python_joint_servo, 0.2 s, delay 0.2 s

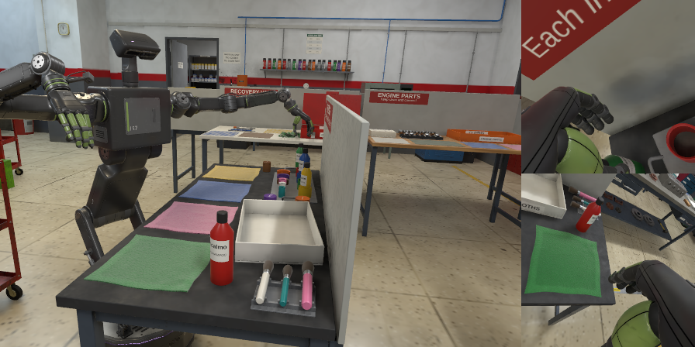R joints 66 95 -37 125 -91 81 -148, 369 -385 304, 0 0 -100, 100 0 0, 96, tips 15 -12 123, 21 106 124, 4 106 125, -13 107 122, -28 104 102. L joints 39 88 -25 63 74 -65 14, 404 741 220, 1 0 -100, -76 -64 -1, 52, tips 15 -13 124, 21 -80 125, 4 -80 125, -12 -81 121, -27 -82 109. Torso joints 442. Base. Camera 1360 -832 481, -59 76 -25, 78 62 4
right.servo_j([1.159, 1.663, -0.654, 2.173, -1.583, 1.410, -2.589])
right.gripper.move(0.096)
right.move_thumb(0.015, -0.012, 0.123)
right.move_index(0.021, 0.106, 0.124)
right.move_middle(0.004, 0.106, 0.125)
right.move_ring(-0.013, 0.107, 0.122)
right.move_little(-0.028, 0.104, 0.102)
left.servo_j([0.674, 1.541, -0.430, 1.094, 1.291, -1.139, 0.246])
left.gripper.move(0.052)
left.move_thumb(0.015, -0.013, 0.124)
left.move_index(0.021, -0.080, 0.125)
left.move_middle(0.004, -0.080, 0.125)
left.move_ring(-0.012, -0.081, 0.121)
left.move_little(-0.027, -0.082, 0.109)
torso.move(0.442)
base.move(0.000, 0.000, 0.000)

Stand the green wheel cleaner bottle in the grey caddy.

right.servo_j([1.159, 1.662, -0.654, 2.173, -1.584, 1.411, -2.589])
left.servo_j([0.643, 1.574, -0.443, 0.943, 1.373, -1.079, 0.141])
left.move_index(0.021, -0.081, 0.125)
left.move_little(-0.027, -0.083, 0.109)
